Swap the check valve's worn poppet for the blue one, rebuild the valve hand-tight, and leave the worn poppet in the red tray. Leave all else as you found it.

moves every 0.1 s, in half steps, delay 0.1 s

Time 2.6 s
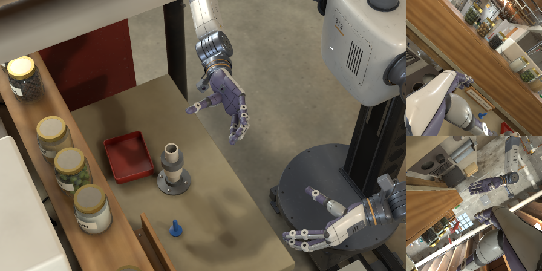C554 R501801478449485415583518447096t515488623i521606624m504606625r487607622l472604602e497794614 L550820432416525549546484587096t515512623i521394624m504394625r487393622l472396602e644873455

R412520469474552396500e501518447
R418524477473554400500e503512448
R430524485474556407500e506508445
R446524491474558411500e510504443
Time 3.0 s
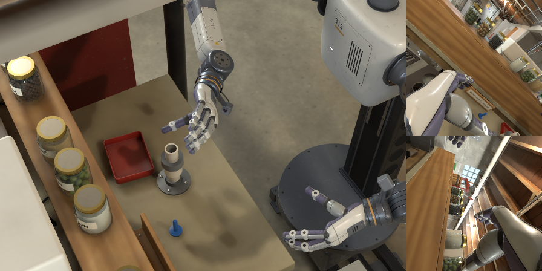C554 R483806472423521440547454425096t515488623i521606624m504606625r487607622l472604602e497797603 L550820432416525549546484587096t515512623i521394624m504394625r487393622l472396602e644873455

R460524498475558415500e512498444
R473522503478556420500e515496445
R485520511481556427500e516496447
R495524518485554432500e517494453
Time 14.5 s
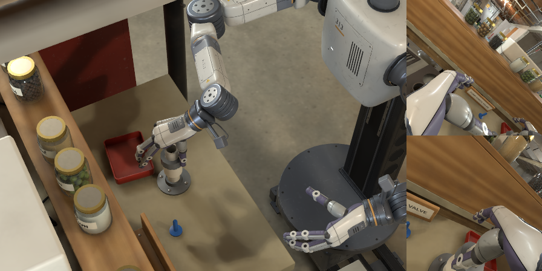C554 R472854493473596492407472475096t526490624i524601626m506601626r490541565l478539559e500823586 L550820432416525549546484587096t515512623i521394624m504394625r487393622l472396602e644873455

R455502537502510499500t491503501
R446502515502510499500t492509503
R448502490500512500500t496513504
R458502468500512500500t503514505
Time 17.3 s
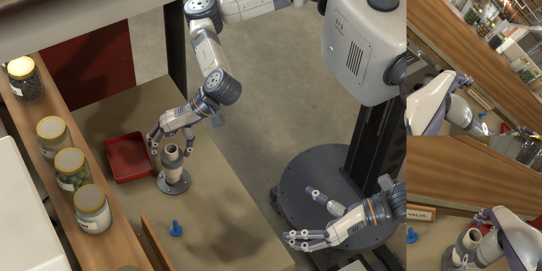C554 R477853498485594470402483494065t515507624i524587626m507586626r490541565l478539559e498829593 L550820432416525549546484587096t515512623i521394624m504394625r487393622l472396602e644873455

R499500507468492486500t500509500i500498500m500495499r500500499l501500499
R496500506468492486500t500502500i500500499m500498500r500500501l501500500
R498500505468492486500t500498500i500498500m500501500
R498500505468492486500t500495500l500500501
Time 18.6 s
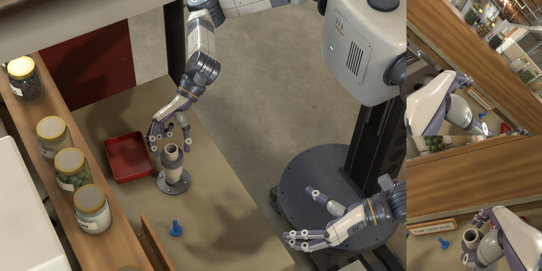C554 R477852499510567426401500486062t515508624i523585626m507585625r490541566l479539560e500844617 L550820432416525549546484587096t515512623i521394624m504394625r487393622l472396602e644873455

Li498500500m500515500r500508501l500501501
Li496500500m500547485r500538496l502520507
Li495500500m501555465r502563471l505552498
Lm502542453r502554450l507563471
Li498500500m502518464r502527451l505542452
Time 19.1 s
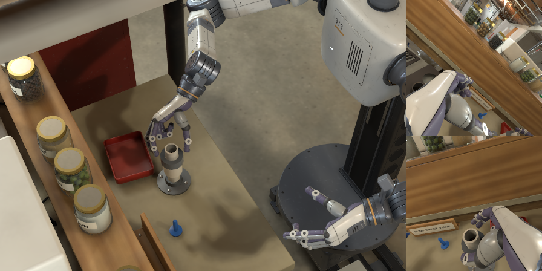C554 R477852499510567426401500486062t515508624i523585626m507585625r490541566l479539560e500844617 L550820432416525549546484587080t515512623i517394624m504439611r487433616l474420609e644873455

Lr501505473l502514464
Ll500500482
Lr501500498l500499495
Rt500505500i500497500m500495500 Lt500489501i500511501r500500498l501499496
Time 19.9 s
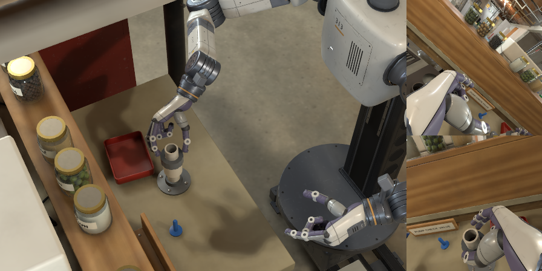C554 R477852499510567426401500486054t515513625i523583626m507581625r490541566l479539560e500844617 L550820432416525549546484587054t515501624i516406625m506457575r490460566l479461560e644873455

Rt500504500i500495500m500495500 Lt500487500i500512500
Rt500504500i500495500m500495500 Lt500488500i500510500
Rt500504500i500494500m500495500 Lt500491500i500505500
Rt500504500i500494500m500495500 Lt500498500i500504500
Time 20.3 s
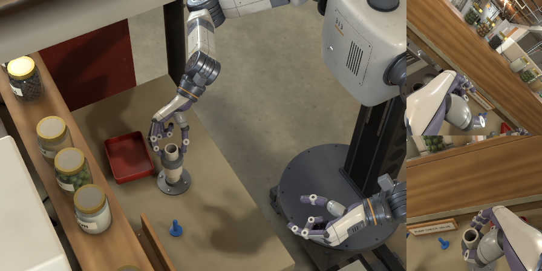C554 R477852499510567426401500486044t515517625i523577626m507574625r490541566l479539560e500844617 L550820432416525549546484587031t515485624i516422625m506457575r490460566l479461560e644873455

Rt500504500i500494500m500495500 Lt500498500
Rt500504500i500493500m500495500 Li500504500m500500499
Rt500505500i500493500m500495500 Lt500493499i500508499m500500497r500499498l500500498
Rt500501500i500493500m500499500 Lt500497500i500503500m500500499r500499500l499500500
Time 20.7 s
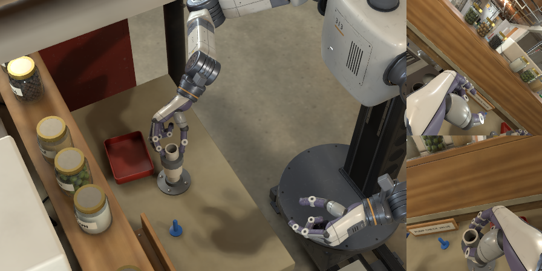C554 R477852499510567426401500486033t515521625i523570626m507569626r490541566l479539560e500844617 L550820432416525549546484587024t515481624i516426625m506457575r490460566l479461560e644873455

Rt500503499i500498499m500498499 Lt500501500i499498500m500500501l500500501
Rt500508498i500496498m499496498r500500498l500500499 Lr500500501
Rt501514497i499495498m499494498r500500497l500500497 Lt500502500
R500498500t501515497i499493498m500494498l501500497 L495502504
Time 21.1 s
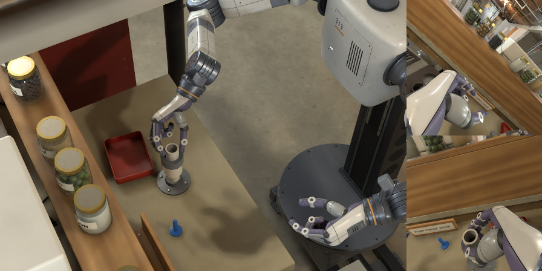C554 R477852499510567426401500486030t515522624i524567626m506567625r490541566l479539560e500844617 L550820432416525549546484587022t515480624i515428625m506457574r490459566l479461560e644873455

R500492500r500500497 L488504512497500499500
R500480500t501513497m500494498r500500497l501501498 L474510525496502495500
R500468500l500500498 L458518538493502494500
R500458500r500500497l500500498 L442524552490502491500
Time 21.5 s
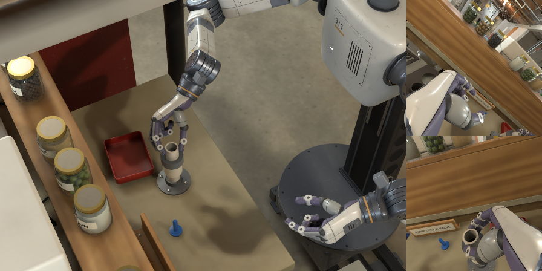C554 R477850499510567427401500486029t515523624i524566625m507567625r490541562l479540556e500844617 L547821435417527549546485587023t515480624i515427625m506457574r490459566l479461560e643873455

R501450502l500500498e489470496 L428530565489504490500
R503448512 L422530572489504490500
R504456529500502500500r500501497l500501498 L420532572489504490500
R508474547500506500500 L420532572486504489500
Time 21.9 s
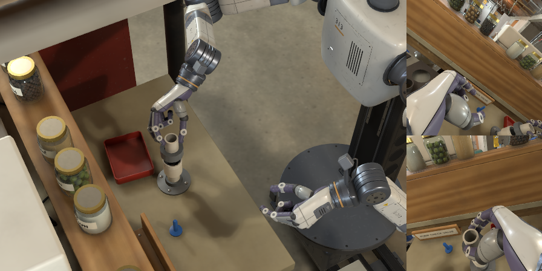C554 R478840499510567426401500486029t515523624i524567625m506567625r490540559l479540554e498838617 L533827447420536548547488587023t515480624i515427625m506457574r490459566l479461560e636872453

R510496561500508500500 L420532572486504489500
R511526565500508500500r499501498l500501498 L421532574488502488500
R510554563499510498500 L421532574488502488500
R510576552499510498500e522532560 L420532572488504488500
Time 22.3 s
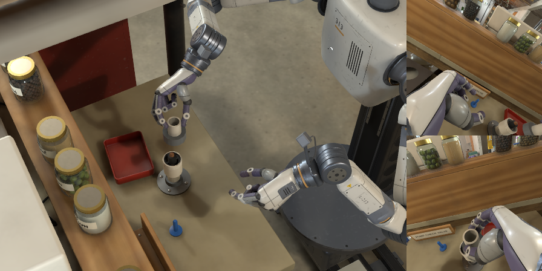C554 R479839511506567426400500491029t515523624i524567625m506567625r490541557l479541552e499839626 L517834462425546546549492587023t515480624i515427625m506457574r490459566l479461560e621872454

R508592542500510500500e525536552 L421532570488504488500
R507598536500510500500 L420532572486504489500
R507596532500508500500 L420534572486504489500
R507584525500506500500 L422532572489504490500
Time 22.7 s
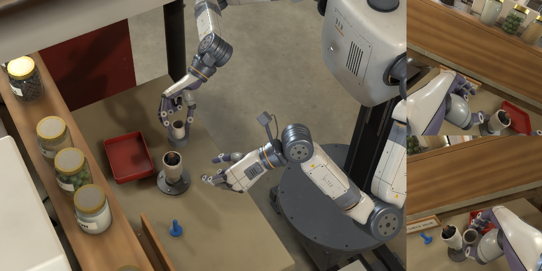C554 R481857520501567426400500499029t515523624i524567625m506567625r490542556l478542551e504847637 L500842477430557544550496586023t515480624i515427625m506457574r490459566l479461560e604872460

R504572520502506499500 L428532565490502491500
R503558512e516520512 L437536556490502493500
R502542504500502500500e510512507 L448538545493502494500
R500528500 L462538532
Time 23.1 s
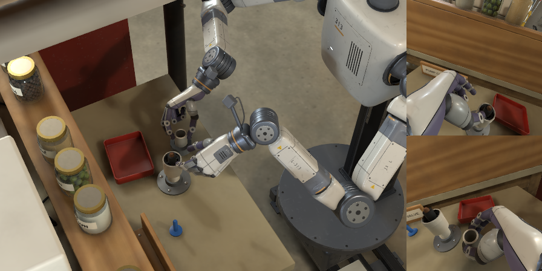C554 R482873525498567426400500503029t515523624i524567625m506567625r490542556l478542551e509854642 L485849491435565540552499585023t515480624i515427625m506457574r490459566l479461560e590871469

R500516500 L473534518499500498500
R500508500 L484530509
L492520506
L497512503
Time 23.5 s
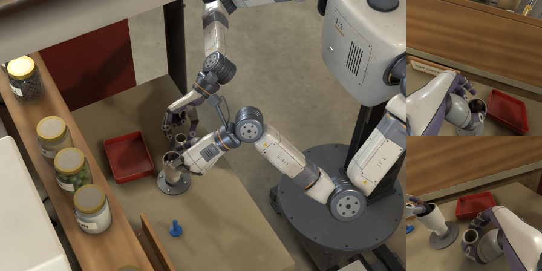C554 R482877525498567426400500503029t515523624i524567625m506567625r490542556l478542551e510855642 L479856496437567539553500585023t515480624i515427625m506457574r490459566l479461560e587872473

hold
hold
hold
Rt501507499i499496499m500497499 Lt500495500i500505500
Rt501500500i500499500m500499500
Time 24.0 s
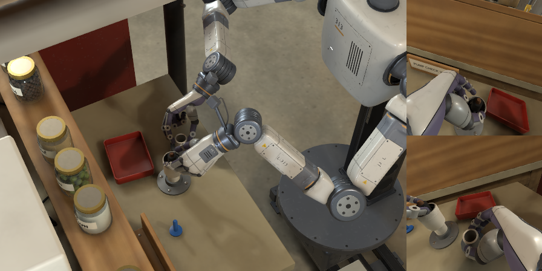C554 R482877525498567426400500503029t515523624i524567625m506567625r490542556l478542551e510855642 L479858496437567540553500585023t515480624i515427625m506457574r490459566l479461560e587873474

Rt500498500i500502500m500502500 Lt500495500i500505500
Rt500496500i500504500m500505500 Lt500496500i500505500
Rt499494500i500510500m500509500r500499502l500499501 Lt500496500i500505500
Ri500508500r500499506l501497503 Lt500496500i500505500
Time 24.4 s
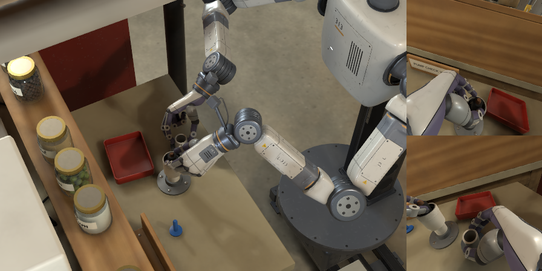C554 R482877525498567426400500503035t515520624i524570625m506570625r490542556l478542551e510855642 L479858496437567540553500585014t515474624i515433625m506457574r490459566l479461560e587873474

Rt500499500r500499505l501498505 L498500501t500496500i501505500
R500502500t500501500i500501500 Lt500496500i501505500
Rr500500502l500500502 Lt500499500i500502500
Rr500500502l500500502 L500500500t500495498i500505498m500500498r500500499l500500499
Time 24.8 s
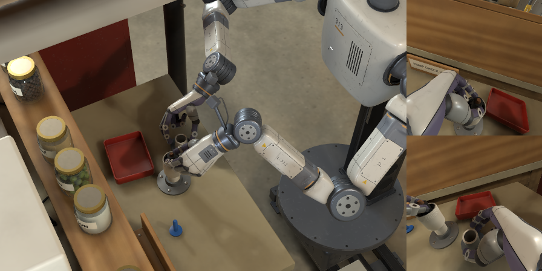C554 R482877525498567426400500503044t515517624i524576625m506576625r490541561l479539555e510855642 L478858496437567539553500585009t515471625i516437626m506457574r490459566l479461560e587873474

Lt500493498i500507498m500500497r500500497l501500497
Rr500500502 Lt500491498i501508498m500500497
Rr500500502l501500502 L500496500m500500497r500500497l501500497
Rr500500502 L500490500t501492498m500500497r500500497l500500497
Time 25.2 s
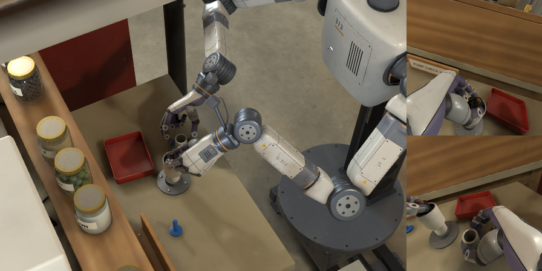C554 R482877525498567426400500503044t515517624i524576625m506576625r490541564l478539557e511855642 L478858497437567539553500585008t515470624i515438626m506456572r490460563l479461557e587873474

Rr500500502 L500480500m500500497
R500500500500498500500l500500501 L500468500m500500497r500500497l500500498
R500496500500496500500l500500501 L502456499e483476490
R499490503 L505446498t501494499i501507498m500500497r500499498l500499498
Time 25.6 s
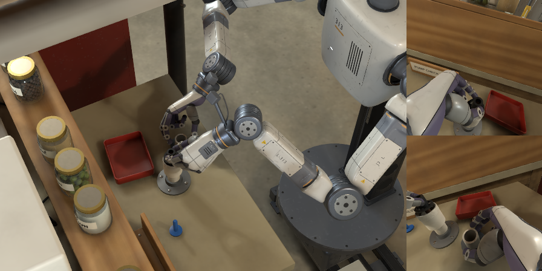C554 R482877525499567426400500502044t515517624i524576625m506576625r490541566l479539559e511855642 L478853496437567540553500585008t515470624i515438626m507456568r490460560l479461554e585871474

R499480503 L516450493t501496499i501505499l500499499
R499466498 L531462486m500500499r500499500l500499500
R496452486504500500500 L543490479t500495499m500500501
R495440469507500501500 L551522477m500500502r500500501l500500501
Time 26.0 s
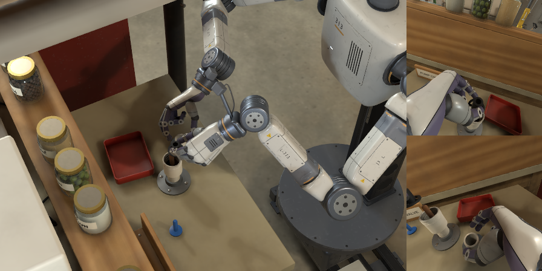C554 R481872525499567426400500501044t515517624i524576625m506576625r490541566l479539560e510853643 L483843494437567539553500585009t516471624i516438626m507456566r490459559l478460553e583867471

R492434451509502500500e464470433 L552556475
R489430435513502499500 L550580476
R487434427515502500500 L547594477e593544487
R489444426513502501500 L546598480e594538491
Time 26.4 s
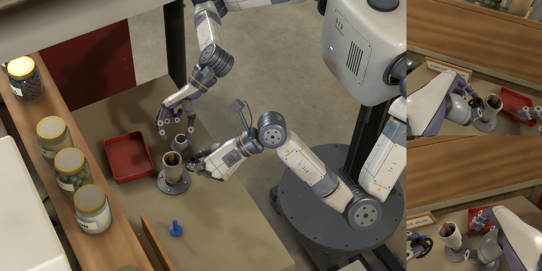C554 R480858514499573431400500502044t515517624i524576625m506576625r490541566l479539560e503847630 L494856490437567539553500585008t515471624i516438626m507456568r490459560l478460554e596874467

R491462434511502500500 L540594482e588532496
R494484446508500499500 L533584485e577526501
R494506461504500500500 L524568489
R496520476 L515554495
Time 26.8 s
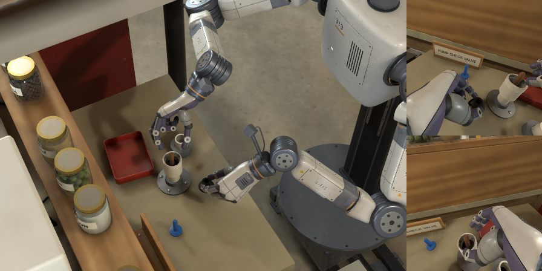C554 R478852501499578437400501503044t515517624i524576625m506576625r490541566l479539560e499841612 L501875486437567540553500585008t515471624i516438626m507456568r490459560l478460554e614881466

R498524486 L507536497
R500518491 L502520499
R500512496 L500510500
hold
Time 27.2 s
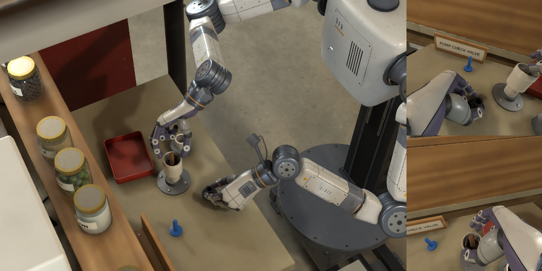C554 R477856498498578437400500503044t515517624i524576625m506576625r490541566l479539560e500843608 L503881485437567540553500585008t515471624i516438626m507456568r490459560l478460554e620883468

hold
hold
Rt500505500i500495500m500495500 Lt500497499i500502499
Lt499500500i500501500
Rt500505500i500495500m500495500 Lt500502500i500498500
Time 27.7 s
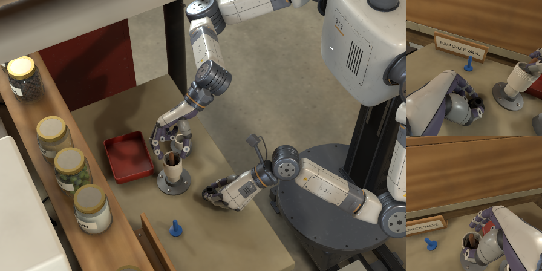C554 R477857498498578437400500503040t515519624i524574626m506574625r490541566l479539560e500843608 L503882485437567539553500585009t515471624i515437626m507456568r490459560l478460554e621883468

Rt500504500i500494500m500495500 Lt500504500i500496500
Rt500504500i500495500m500495500 Lt501511500i500488500m500500502r500500502l500500501
Rt500504500i500494500m500495500 Lt500510500i499488500l500500502
Rt500505500i500494500m500495500 Lt500506500m500499503r500500503
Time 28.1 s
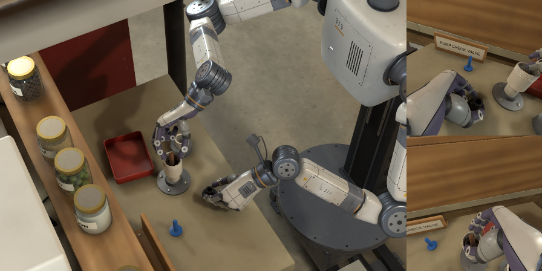C554 R477857498498578437400500503028t515525624i524567626m506568625r490541566l479539560e500843608 L503882485437567539553500585020t515478625i515429626m507456569r490459561l478460555e621883468

Rt500505500i500494500m500495500 Li500498499m500500504l500500502
Rt500505500i500494500m500495500 Lm500500504r500500502
Rt500505500i500494500m500495500 Lr500500502l500500502
Rt500505500i500494500m500495500
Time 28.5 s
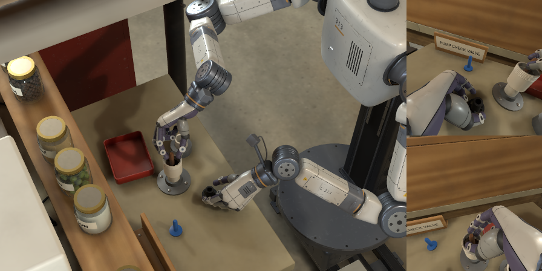C554 R477857498498578437400500503016t515530625i524560626m506562625r490541566l479539560e500843608 L503882485437567539553500585026t515482624i515425625m507456573r490459563l478460557e621883468

Rt500505500i500494500m500495500 Lr500500502
Rt500505500i500494500m500495500
Rt500501500i500495500m500494500 Lr500501501l501501502
Rt500505498i499497498m500498498
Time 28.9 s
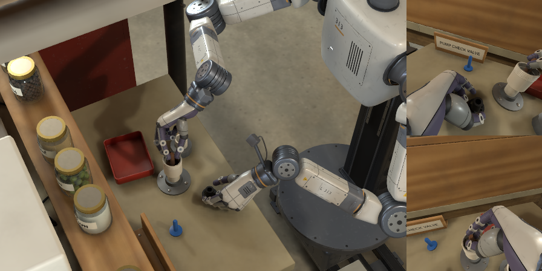C554 R477857498498578437400500503007t515534625i524554627m506557626r490541566l479539560e500843608 L503882485437567539553500585026t515482624i515425625m507456574r490459566l478460558e621883468

Rt501509497i498496498m500498498r500500497l500500498 Ll501501501
R500498500t501510497i499498498l501500497 L500500500500498500500
R500492500t501510498i499496499m500496499r500500497 L500500500500496500500
R500480500r500500497l501501497 L500498500
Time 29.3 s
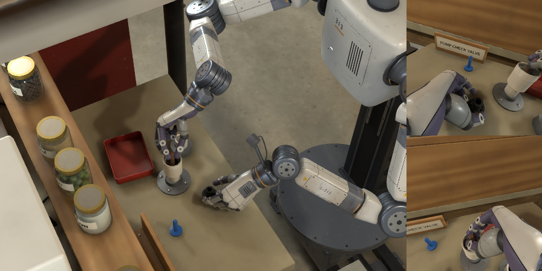C554 R477856498498578437400500503005t515535624i524554626m507557625r490541563l479539557e500843608 L503882485437567539552500585026t515482624i515425625m507456574r490460566l479461560e620883468

R500470500 L500492500
R496460502i499494498m499495498r500500497l500500498 L501482497
R487454506r500501497l500500498 L501474493
R472456517502502499500e490468507 L496468482500498500500
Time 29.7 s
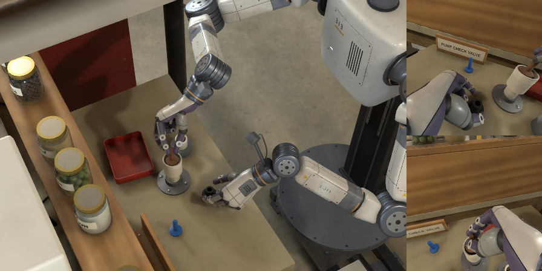C554 R477849499498578437400500503005t515535625i524553626m507557626r490541560l479539555e499841607 L503879485436567538551500586026t515482624i515425625m507456574r490460566l479461560e620883468

R456464528504504500500e489468520 L487464471498494501500
R442478537504504500500i498496498r500501498l500501499 L475464454500492500500
R434504543504504500500 L463470442500490500500
R435530542504506500500 L455474428501490502500e462474479
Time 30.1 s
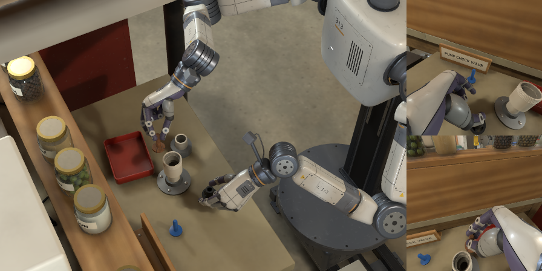C554 R467843505497579439400500505005t515535625i524553626m506556626r490542558l478540553e497835610 L499872477435567536548500588026t515482624i515425625m507456574r490460566l479461560e615881466

R442556537504506500500 L452478425501488502500e463472481
R450574531506506499500 L455480424501488502500
R458586528506504499500 L461484436501490502500
R465586524504504500500 L470488452500492500500
